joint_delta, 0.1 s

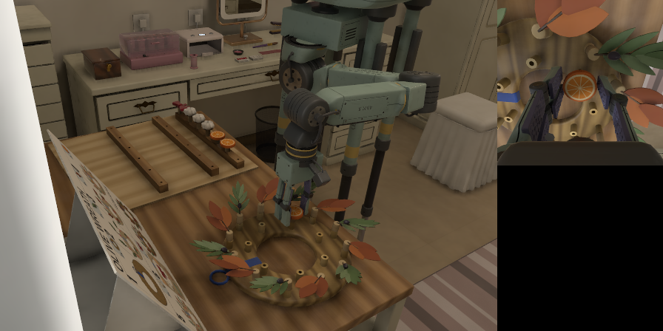R joints -90 100 82 107 78 94 -93, 611 278 64, 0 1 -100, -96 26 0, 47. Torso joints 590. Base. Camera 1293 722 672, -65 -55 -52, -67 74 5

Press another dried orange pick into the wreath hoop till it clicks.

R500504496498495504501509 B500500500
